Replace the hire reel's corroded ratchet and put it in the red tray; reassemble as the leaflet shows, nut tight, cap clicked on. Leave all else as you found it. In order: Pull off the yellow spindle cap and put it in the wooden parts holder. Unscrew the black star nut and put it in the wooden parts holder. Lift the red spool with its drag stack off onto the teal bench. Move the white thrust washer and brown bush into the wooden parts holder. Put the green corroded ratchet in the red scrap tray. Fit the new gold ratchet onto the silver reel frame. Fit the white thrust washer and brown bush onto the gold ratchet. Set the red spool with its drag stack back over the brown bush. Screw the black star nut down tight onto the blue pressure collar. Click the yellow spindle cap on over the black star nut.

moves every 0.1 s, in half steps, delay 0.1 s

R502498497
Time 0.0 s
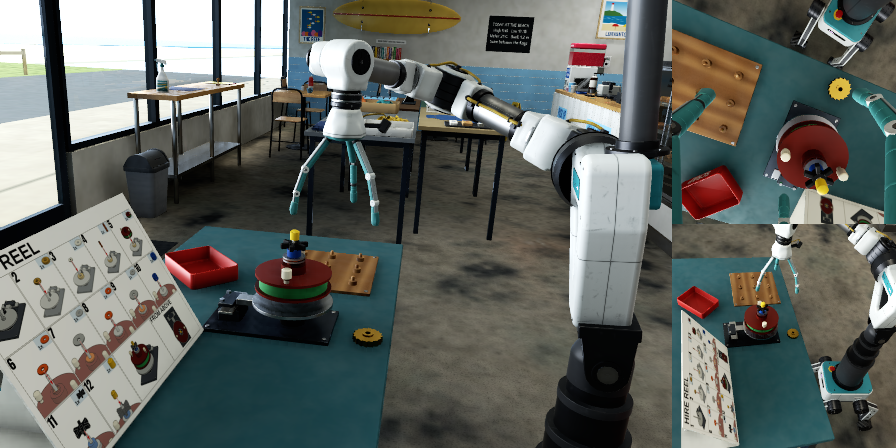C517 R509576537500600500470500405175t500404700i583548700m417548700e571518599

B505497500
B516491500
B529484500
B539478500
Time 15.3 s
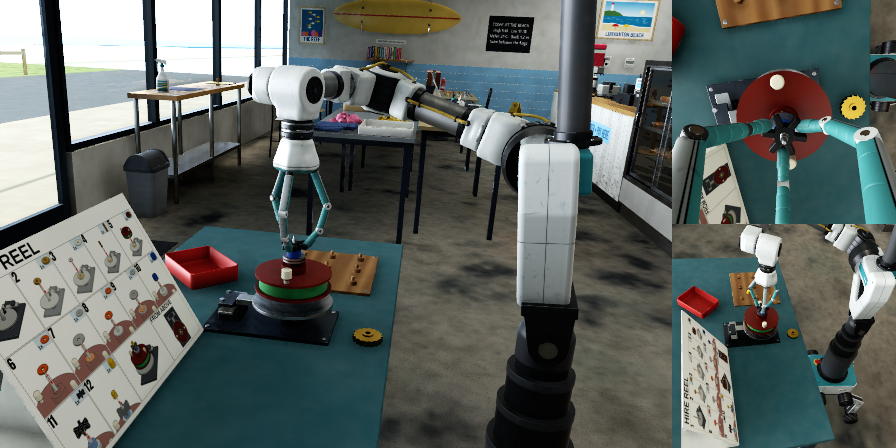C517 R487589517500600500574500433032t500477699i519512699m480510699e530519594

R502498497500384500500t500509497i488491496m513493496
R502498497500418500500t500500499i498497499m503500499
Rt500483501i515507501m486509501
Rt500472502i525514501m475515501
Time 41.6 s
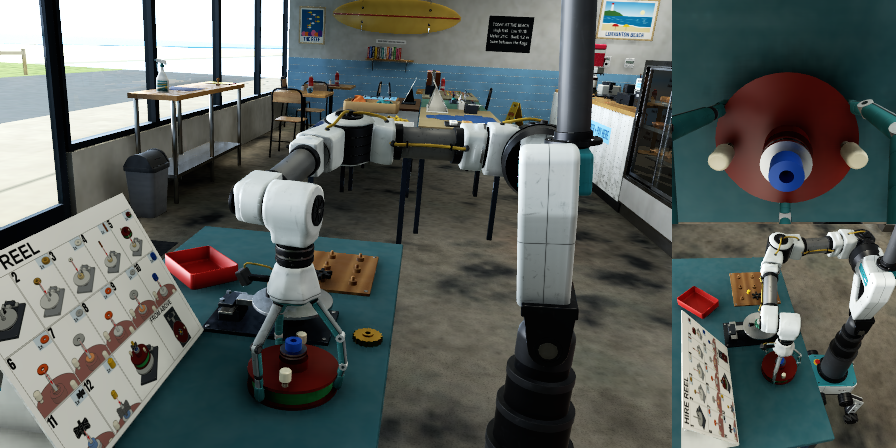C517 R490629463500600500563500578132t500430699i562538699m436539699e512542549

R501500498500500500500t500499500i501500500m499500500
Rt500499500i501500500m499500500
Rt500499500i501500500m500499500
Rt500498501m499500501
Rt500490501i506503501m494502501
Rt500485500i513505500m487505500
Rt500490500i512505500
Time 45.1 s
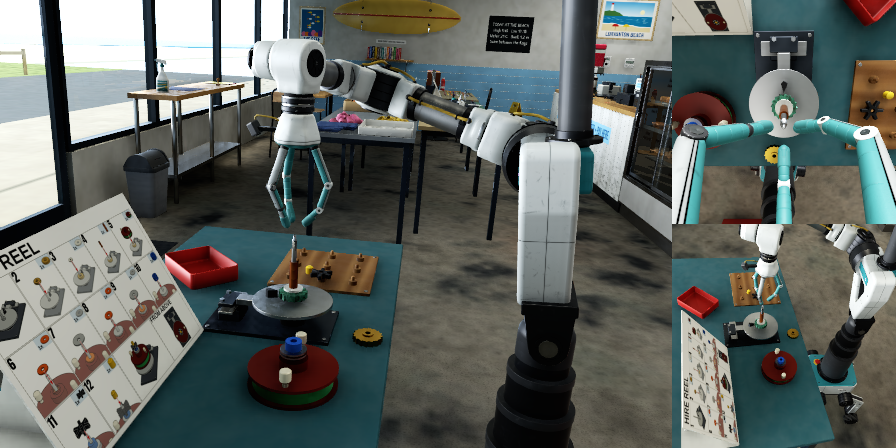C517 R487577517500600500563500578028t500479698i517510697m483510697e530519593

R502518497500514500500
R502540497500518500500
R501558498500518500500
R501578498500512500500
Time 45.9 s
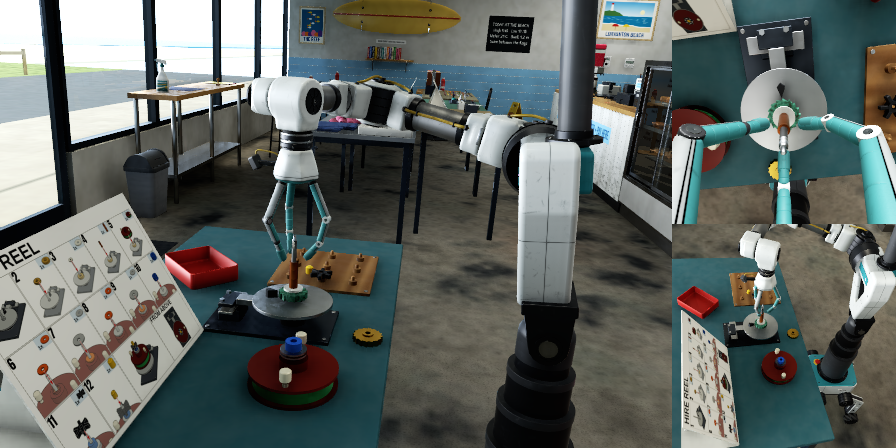C517 R487596517500600500571500570039t500474699i523513700m477513699e529528595

R502564497
R501542498
R501520498
hold
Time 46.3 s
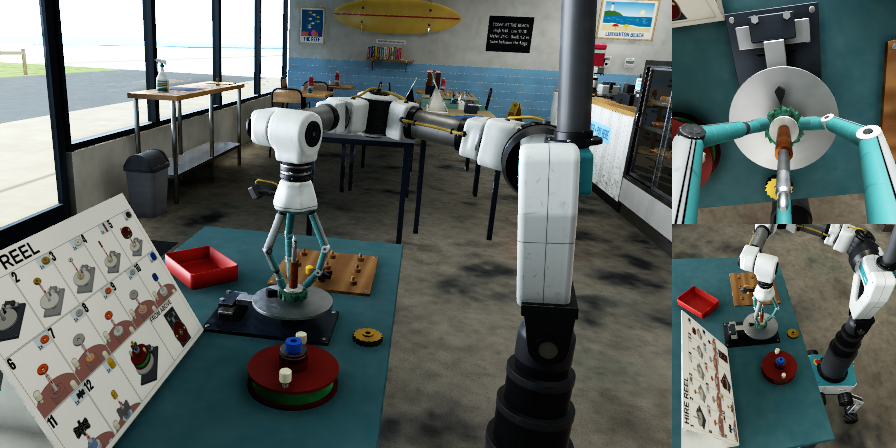C517 R487609517500600500571500570039t500474699i523513700m477513699e528534596

hold
hold
R502500497
R502502497
R502506497
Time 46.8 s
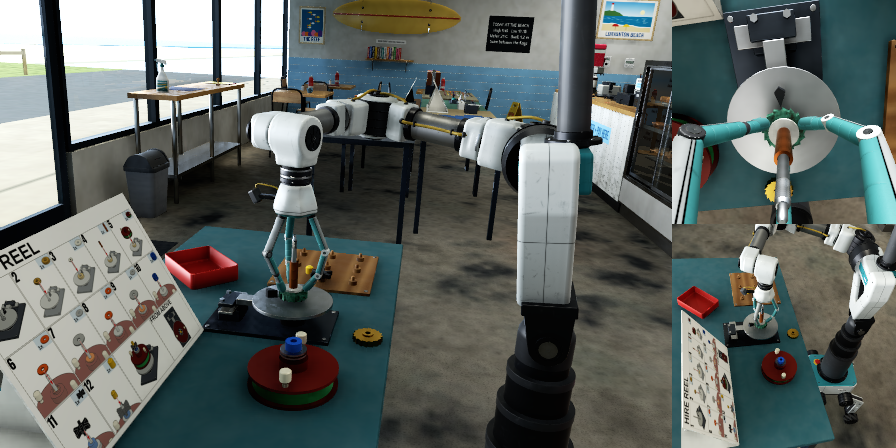C517 R487610517500600500571500570039t500474699i523513700m477513699e528535596

R501508498
R501506498
hold
R501498498
hold
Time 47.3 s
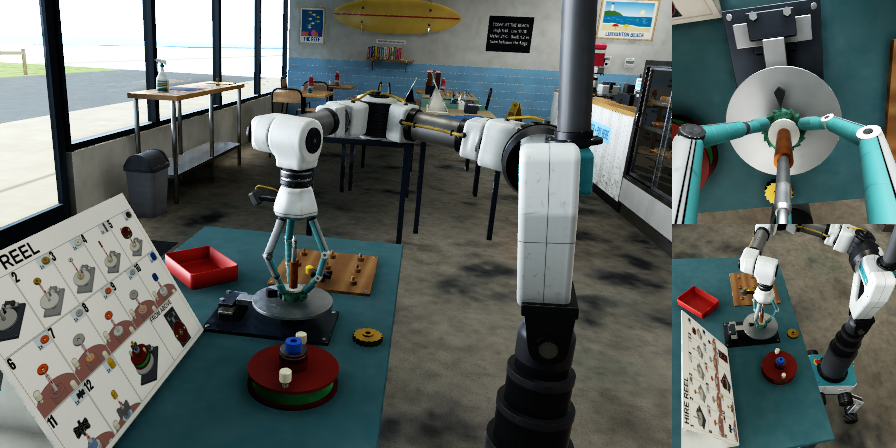C517 R487611517500600500571500570039t500474699i523513699m477513699e528535596

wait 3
Ri501501500
hold
hold
Rt500504500i496498500m504498500
hold
Rt500504500m504498500
Rt500499500i496498500m501500500
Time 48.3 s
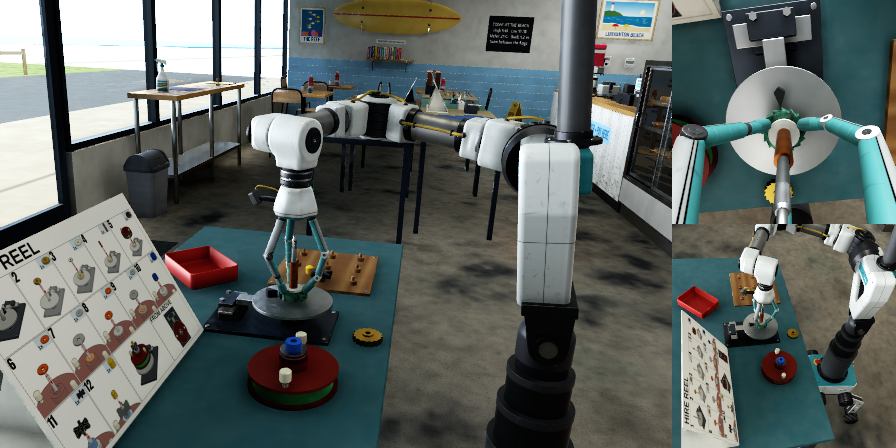C517 R487611517500600500571500570035t500476699i520512699m479512700e528535596

Rt500503500i496497499m505497499
Rt500507498i491495497m510494497
Rt500508498i492495497
Rm509495497
hold
Ri492495497
Ri491495497
hold
R501490498t500507498i491494497m510495497
R501478498502500501500
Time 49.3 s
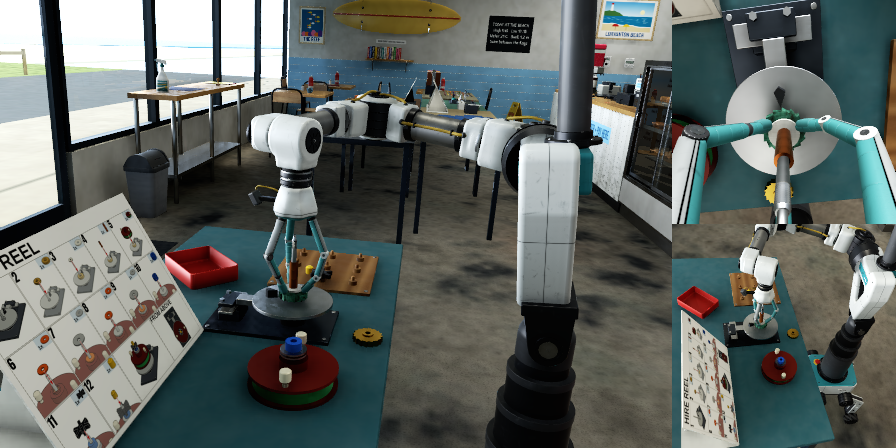C517 R487611517500600500571500570032t500478699i519511699m481511699e528535596

R501458498
R502434497
R501410498
R500388497
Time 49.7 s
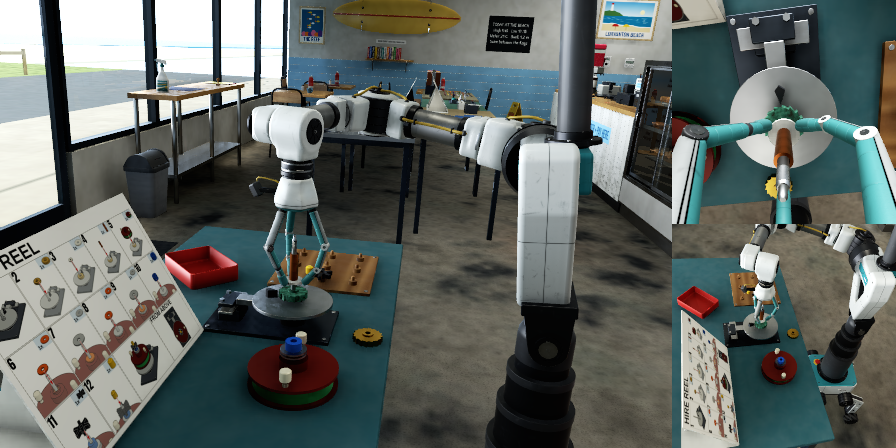C517 R487605517500600500571500570032t500477699i519511699m481511699e528532596

R501382498
R501388498
R501406506
R501428520
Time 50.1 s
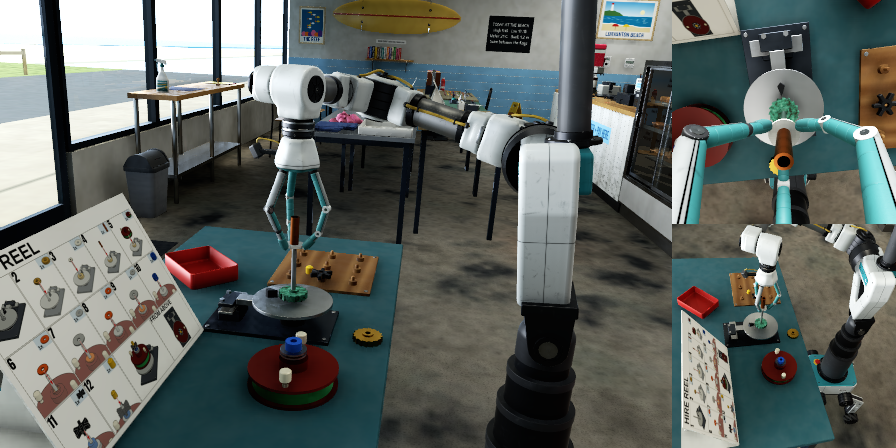C517 R487586517499600500571500570032t500477699i519511699m481511699e530523595

R497448542
R497468571
R493486597
R493502617e556512571
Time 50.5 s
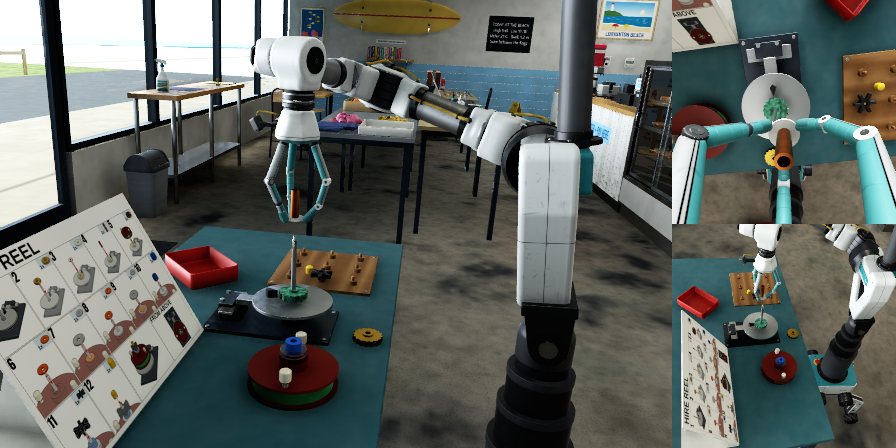C517 R486576524499600500571500570032t500478699i519511699m481511699e533519598

R492514626
R491526631
R490540625
R491558618
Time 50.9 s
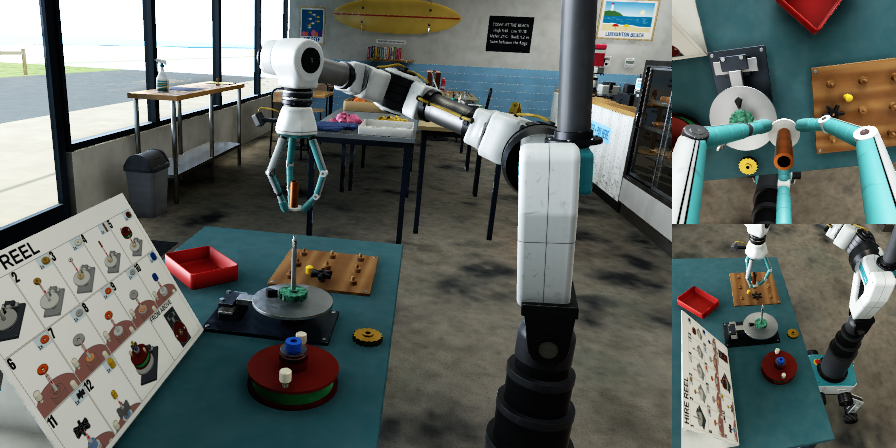C517 R485578545500600500571500570032t500478699i519511699m481511699e543522610

R493576605
R494596589
R495610570
R496620551
